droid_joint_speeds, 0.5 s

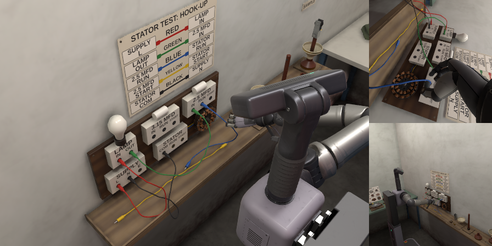R joints 59 114 100 132 -53 -4 -99, 427 -311 212, 76 -24 -61, 40 91 14, 8, tips 15 25 91, 15 54 91, 5 36 63, -8 34 56. Torso joints 823. Base. Camera -167 515 1181, 52 -50 -70, -70 -71 -1

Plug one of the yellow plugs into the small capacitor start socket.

[-1.10, -0.68, 0.38, 0.11, 1.20, 1.96, -0.85, 0.90, 0.000, 0.000, 0.000, 0.000, 0.000, 0.000, 0.000, 0.000, 0.000, 0.000, 0.000, 0.000, 0.000, 0.000, 0.000, 0.000]
